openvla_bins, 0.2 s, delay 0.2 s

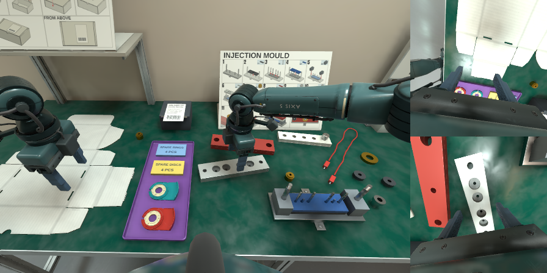R 97 64 610, 1 73 68, 20 67 -72, 76. L -323 87 472, -1 73 68, 2 -68 73, 70. Base. Head 0 43. Camera 526, 0 -73 -68

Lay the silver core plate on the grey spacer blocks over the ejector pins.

127 139 137 128 128 128 176 128 128 128 128 128 128 162 128 128 128 128 128
